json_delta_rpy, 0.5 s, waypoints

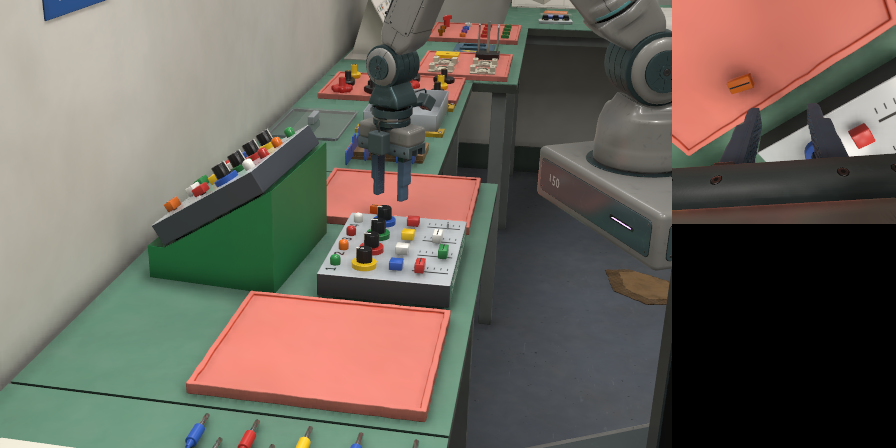R 411 -205 853, -1 0 -100, -51 86 0, 42. Base. Camera 978 1271 1420, -28 -89 -37, -95 30 0

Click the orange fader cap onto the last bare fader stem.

{"arm": {"position": {"x": 4.9, "y": -49.2, "z": -16.4}, "rotation": {"roll": -0.1, "pitch": -0.3, "yaw": 12.4}}}
